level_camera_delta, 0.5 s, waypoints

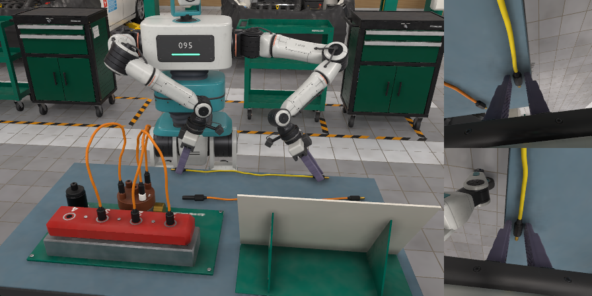R -156 743 1280, -34 94 4, -12 0 -99, 25. L 338 742 1224, 58 81 -9, 16 0 99, 26. Base. Camera 759, 0 46 89, 100 1 0

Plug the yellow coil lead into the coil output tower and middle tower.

R500503500500500500475 L499503500500500500474 B500500500
